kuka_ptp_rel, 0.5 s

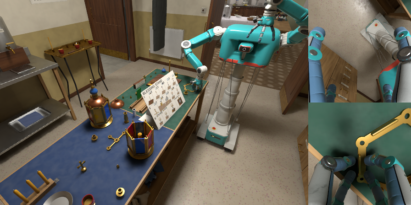R joints 51 56 -81 104 -115 74 50, 370 -296 824, -6 -11 -99, -97 -22 9, 24, tips 0 -18 123, 19 0 123, 0 19 123, -19 0 123. L joints 114 35 -59 74 -67 115 -17, 414 67 1359, 0 0 -100, 0 -100 0, 126, tips 0 73 123, 73 0 123, 0 -73 123, -73 0 123. Torso joints 543. Base. Camera 1695 37 1645, -68 -42 -60, -52 86 -1

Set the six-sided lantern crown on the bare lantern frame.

R: PTP_REL {A1 -0.44, A2 -0.65, A3 -0.24, A4 -1.02, A5 -0.48, A6 -0.55, A7 -0.22}
R: GRIP(24.2)
